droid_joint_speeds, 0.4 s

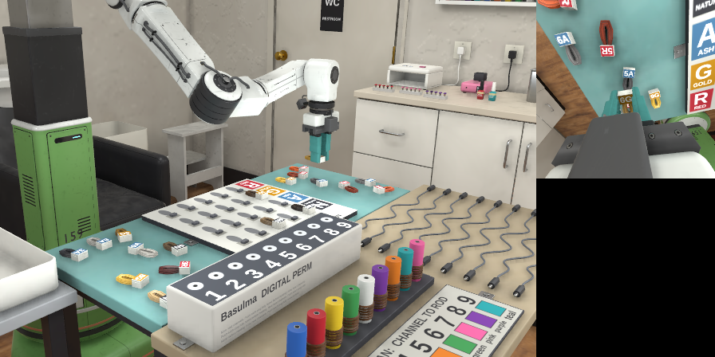R joints 7 50 -92 106 50 -98 104, 675 340 76, 1 1 -100, -12 -99 -1, 24. Torso joints 530. Base. Camera 1502 -888 494, -60 73 -31, 77 64 2

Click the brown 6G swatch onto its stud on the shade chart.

[0.75, 0.02, -0.38, 0.53, -0.02, -0.04, -0.19, 0.98, 0.002, 0.000, 0.000, 0.000]
